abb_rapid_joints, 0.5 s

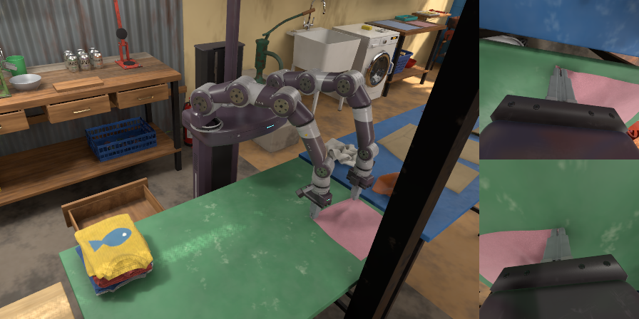R joints -28 66 12 70 -1 31 -61, 493 38 813, 2 0 -100, -100 1 -2, 2. L joints 11 71 -8 92 0 23 -100, 506 274 813, 1 0 -100, 100 0 1, 2. Torso joints 759. Base. Camera 1102 -834 1709, -66 52 -55, 59 81 6
T_ROB_R: MoveAbsJ [-27.9,66.0,11.6,69.7,-0.9,31.5,-61.0], vmax, fine, tool0;
T_ROB_R: g_MoveTo 1.9;
T_ROB_L: MoveAbsJ [10.6,71.4,-7.5,92.1,-0.4,23.3,-100.5], vmax, fine, tool0;
T_ROB_L: g_MoveTo 1.8;
Set_torso [758.7];
Set_base [0.0,0.0,0.0];

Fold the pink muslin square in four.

T_ROB_R: MoveAbsJ [-27.7,64.1,11.2,70.7,-0.1,34.0,-61.4], vmax, fine, tool0;
T_ROB_R: g_MoveTo 0.0;
T_ROB_L: MoveAbsJ [10.7,69.3,-7.3,94.1,-0.3,23.3,-101.2], vmax, fine, tool0;
T_ROB_L: g_MoveTo 0.0;
Set_base [0.2,0.3,0.0];
